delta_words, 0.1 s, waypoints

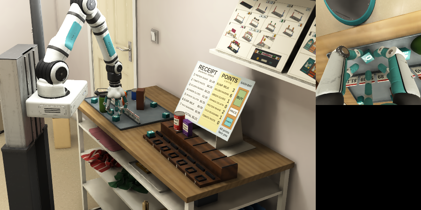R -228 944 2340, 0 100 0, 60 0 80, 53, tips 0 -35 146, 33 -11 146, 20 28 147, -20 28 147, -32 -10 146. Base. Camera 1003, 0 36 93, 100 0 0

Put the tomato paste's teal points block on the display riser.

R down 5 tipaway 0 close 4t500503500i498501500m498497500r502497500l503501500
